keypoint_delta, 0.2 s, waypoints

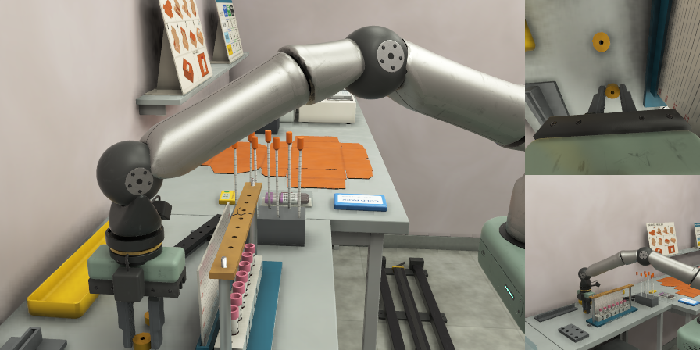R -156 410 608, 0 100 0, 100 0 -9, 25. Camera 442, 0 30 95, 100 0 0

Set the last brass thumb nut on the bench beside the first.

R500512500526501498475501503
